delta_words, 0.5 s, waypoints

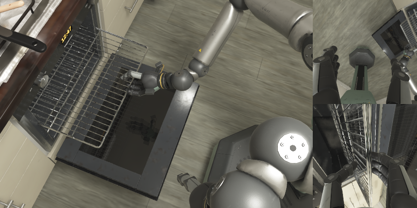R -27 1038 552, -85 49 19, 46 87 -18, 31, tips 0 -27 144, 23 20 146, 0 21 146, -23 23 146. L 131 580 32, 0 100 0, -40 0 91, 126, tips 0 76 145, 23 -74 147, 0 -74 147, -23 -74 147. Camera 1578, 8 91 41, 100 -8 0

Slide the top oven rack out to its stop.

R right 55 up 22 near 21 tipaway 0 open 22t500489500i500513501m500512501r500510501 L right 0
